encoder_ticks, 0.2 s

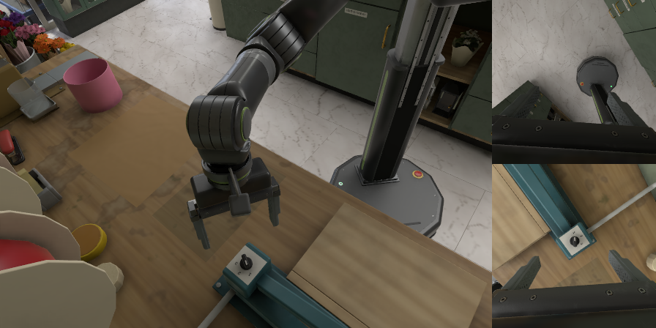R joints 35 56 59 50 -94 -33, 567 -613 203, 19 -1 -98, 26 -96 6, 110. L joints 0 144 139 -48 52 -146, 311 319 389, 0 0 -100, 0 -100 0, 110. Torso joints 881. Camera 829 -567 681, -64 -4 -77, 7 99 -11
2452,2688,2715,2621,975,1678,110,2044,3692,3627,1507,2639,383,110,881

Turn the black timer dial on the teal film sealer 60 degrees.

2453,2687,2712,2620,975,1676,110,2044,3692,3627,1507,2639,382,110,881
